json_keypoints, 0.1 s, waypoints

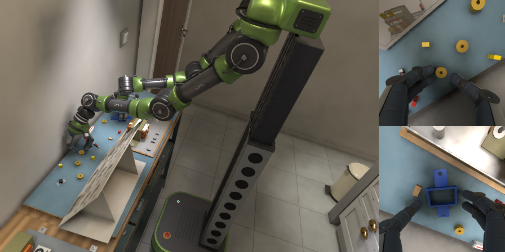R 597 -85 58, 0 0 -100, -54 84 0, 72, tips 0 -45 146, 12 44 147, -12 44 147. L 646 245 59, -10 9 -99, 64 77 0, 28, tips 0 23 145, 12 -22 147, -12 -22 147. Base. Camera 135 1051 1021, 6 -78 -62, -95 -23 21
{"right": {"points": [597.3, -84.7, 178.1, 621.6, -123.5, 58.0, 572.3, -45.7, 58.3], "thumb": [0.0, -45.0, 145.7], "index": [11.5, 44.2, 147.0], "middle": [-11.5, 44.1, 147.1]}, "left": {"points": [658.2, 234.5, 178.2, 661.4, 263.4, 59.3, 630.2, 226.4, 59.3], "thumb": [0.0, 23.2, 145.1], "index": [11.5, -22.2, 146.6], "middle": [-11.5, -22.3, 146.7]}, "base": [0.0, 0.0, 0.000]}

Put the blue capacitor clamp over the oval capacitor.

{"right": {"points": [596.1, -82.9, 164.1, 621.1, -121.4, 44.1, 571.8, -43.9, 44.2], "thumb": [0.0, -45.3, 145.7], "index": [11.5, 44.1, 147.1], "middle": [-11.5, 44.0, 147.1]}, "left": {"points": [657.7, 235.7, 178.1, 660.4, 263.9, 59.1, 629.9, 227.5, 59.3], "thumb": [0.0, 23.3, 145.1], "index": [11.5, -22.1, 146.5], "middle": [-11.5, -22.4, 146.7]}, "base": [-0.6, 0.3, -0.001]}
